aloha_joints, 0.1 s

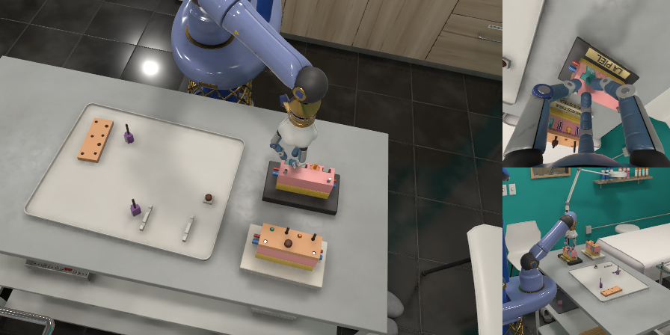R joints -5 52 56 74 -42 74 -31, 516 327 926, 1 2 -100, -3 100 2, 16, tips 0 -17 146, 15 8 147, -13 7 147. Torso joints 483. Base. Camera 1162 271 1805, -56 -3 -83, -20 98 9
[-0.088, 0.913, 0.982, 1.284, -0.742, 1.295, -0.547, 0.12, 0.000, -0.017, 0.146, 0.015, 0.008, 0.147, -0.013, 0.007, 0.147, 0.483, 0.000, 0.000, 0.000]

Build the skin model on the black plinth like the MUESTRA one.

[-0.073, 0.851, 0.947, 1.324, -0.800, 1.276, -0.543, 0.15, 0.000, -0.019, 0.146, 0.017, 0.009, 0.147, -0.016, 0.009, 0.147, 0.483, 0.000, 0.000, 0.000]
